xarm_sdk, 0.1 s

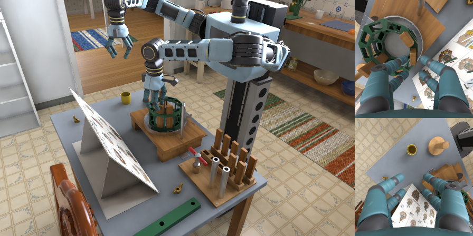R 504 -248 291, 0 0 -100, -81 59 0, 36, tips 19 -26 131, 19 26 131, -19 26 131, -19 -26 131. L 501 59 194, -1 0 -100, 81 59 -1, 22, tips 19 19 131, 19 -19 131, -19 -19 131, -19 18 131. Base. Camera 908 786 734, -47 -66 -59, -83 56 4
right.set_servo_cartesian([503.6, -248.3, 291.0, -179.9, 0.3, -126.3])
right.set_gripper_position(271)
right.move_thumb(18.8, -26.1, 131.4)
right.move_index(18.6, 25.7, 131.1)
right.move_middle(-18.6, 25.9, 130.9)
right.move_ring(-18.6, -26.4, 131.1)
left.set_servo_cartesian([500.8, 59.3, 194.5, -179.3, -0.3, 126.3])
left.set_gripper_position(167)
left.move_thumb(18.6, 19.2, 131.1)
left.move_index(18.6, -18.9, 131.1)
left.move_middle(-18.6, -18.6, 131.1)
left.move_ring(-18.6, 18.3, 131.0)
base.move(0.0, 0.0, 0.0)

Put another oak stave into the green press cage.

right.set_servo_cartesian([503.1, -248.8, 291.0, -179.9, 0.2, -126.3])
right.set_gripper_position(278)
right.move_index(18.6, 26.4, 131.2)
right.move_middle(-18.6, 26.2, 131.3)
right.move_ring(-18.6, -26.3, 131.0)
left.set_servo_cartesian([510.9, 93.3, 223.5, -179.7, -0.1, 123.3])
left.set_gripper_position(166)
left.move_thumb(18.6, 19.9, 131.1)
left.move_index(18.6, -18.8, 131.1)
left.move_middle(-18.6, -18.8, 131.2)
left.move_ring(-18.6, 18.5, 131.1)
base.move(-0.2, 0.2, 0.0)
